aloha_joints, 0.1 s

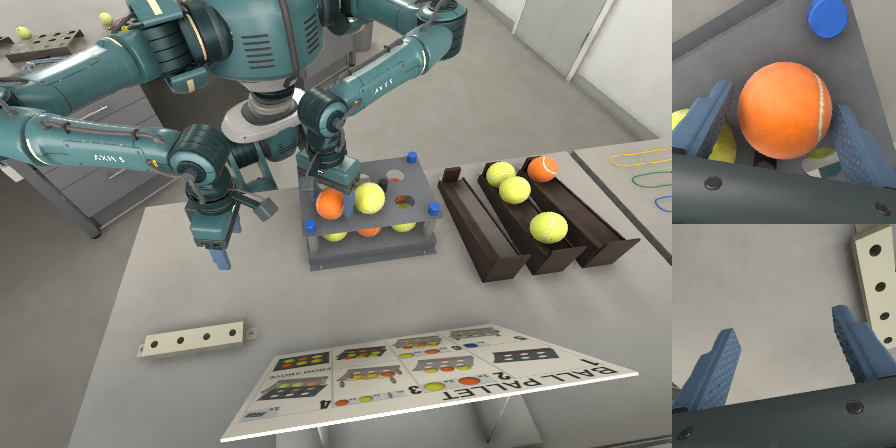R joints 101 62 -104 113 92 -92 -3, 399 -303 161, -8 -12 -99, 80 -60 0, 70. L joints 90 0 -95 85 91 -85 18, 408 -87 138, 0 0 -100, -92 -39 0, 73. Torso joints 398. Base. Camera 791 -307 626, -53 31 -79, 57 82 -6
[1.576, -0.002, -1.661, 1.477, 1.583, -1.480, 0.311, 0.67, 1.761, 1.089, -1.818, 1.976, 1.610, -1.606, -0.048, 0.64, 0.398, 0.000, 0.000, 0.000]

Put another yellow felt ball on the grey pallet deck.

[1.615, -0.001, -1.655, 1.480, 1.621, -1.490, 0.310, 0.67, 1.763, 1.089, -1.817, 1.976, 1.612, -1.608, -0.049, 0.64, 0.396, 0.000, 0.000, 0.000]
